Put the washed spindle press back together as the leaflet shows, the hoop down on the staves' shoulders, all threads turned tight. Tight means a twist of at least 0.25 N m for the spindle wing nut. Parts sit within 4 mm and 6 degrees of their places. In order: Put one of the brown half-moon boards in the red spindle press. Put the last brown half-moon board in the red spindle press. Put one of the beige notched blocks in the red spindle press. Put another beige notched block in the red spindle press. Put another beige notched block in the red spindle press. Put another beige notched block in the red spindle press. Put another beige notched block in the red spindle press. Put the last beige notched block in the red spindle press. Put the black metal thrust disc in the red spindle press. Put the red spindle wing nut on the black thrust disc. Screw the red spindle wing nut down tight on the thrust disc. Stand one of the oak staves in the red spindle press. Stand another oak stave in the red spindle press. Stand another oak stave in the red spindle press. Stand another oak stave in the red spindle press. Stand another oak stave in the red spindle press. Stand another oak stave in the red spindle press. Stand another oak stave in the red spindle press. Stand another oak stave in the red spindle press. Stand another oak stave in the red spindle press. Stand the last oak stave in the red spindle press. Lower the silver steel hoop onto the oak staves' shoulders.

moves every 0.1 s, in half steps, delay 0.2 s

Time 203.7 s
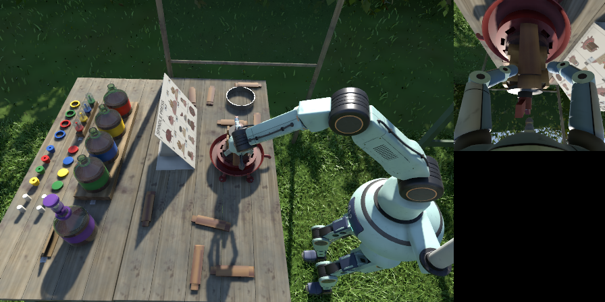C552 R521737440497583555411473536108t500470646i536522647m402557627e589633388

R491488427505526513500i501500500
R486510413503540521500
R485532406499552530500
R483552407492560536500
R481564411485566540500i501500500
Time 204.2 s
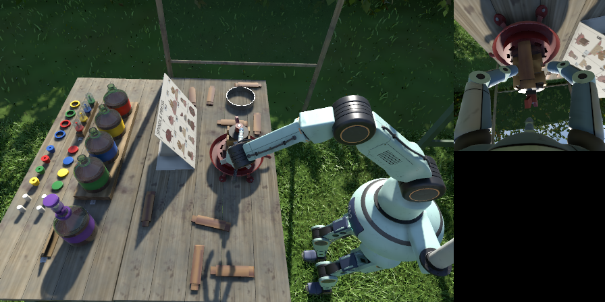C552 R518735422500582557427461556108t500470646i536521647m402557627e589632379

R482576413481572540500
R483578416479574539500
R484580419476576535500
R484580419474576534500
R484582419470578530500
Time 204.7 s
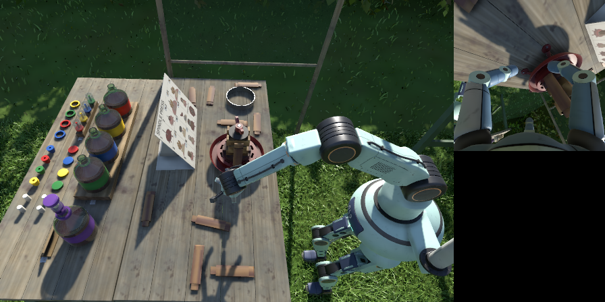C552 R514754397503590543493457590108t500470646i537521647m402557627e581643371

R487580422466578524500
R489574430466572519500
R492562443469560514500
R495544460476544508500
R498526477482528505500
